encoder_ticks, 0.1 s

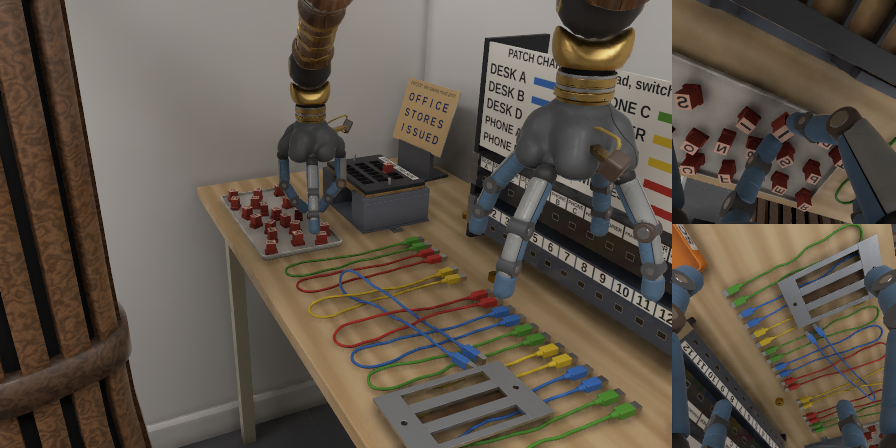R joints 100 91 -122 133 68 -66 -53, 359 -498 216, 0 0 -100, 0 100 0, 195, tips 0 -110 179, 109 0 179, 0 109 179, -109 0 179. L joints -67 79 132 109 -61 -56 84, 501 102 50, 0 0 -100, 77 -64 0, 15, tips 0 17 179, 138 0 164, 0 -17 179, -138 0 164. Torso joints 517. Camera -273 -792 550, 62 66 -42, 73 -69 0
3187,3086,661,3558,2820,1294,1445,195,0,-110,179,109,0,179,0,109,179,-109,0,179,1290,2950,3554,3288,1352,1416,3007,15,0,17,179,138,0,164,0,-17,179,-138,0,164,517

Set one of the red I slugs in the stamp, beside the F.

3187,3086,661,3558,2820,1294,1445,195,0,-110,179,109,0,179,0,109,179,-109,0,179,1291,2997,3522,3324,1305,1398,3033,0,0,15,178,138,0,164,0,-14,177,-137,0,164,517
